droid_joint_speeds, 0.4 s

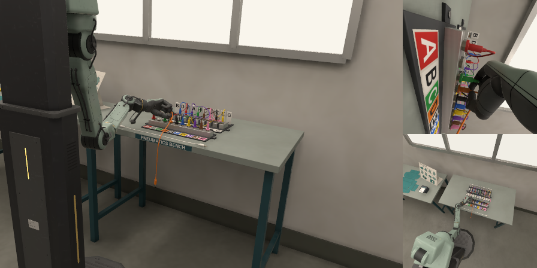R joints -9 10 101 -64 -59 -7, 672 -123 935, 17 -91 -37, 97 9 21, 0, tips 19 48 126, 25 66 130, 8 54 75, -13 52 67. Torso joints 609. Base. Camera -900 -839 1400, 90 31 -31, 35 -94 7

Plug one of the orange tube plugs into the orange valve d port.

[0.00, 0.01, 0.11, 0.06, -0.05, -0.12, 1.00, -0.007, -0.048, 0.024, -0.010, 0.051, 0.027, 0.000, -0.003, 0.021, 0.000, -0.008, 0.020, 0.001, 0.000, 0.000, 0.000]
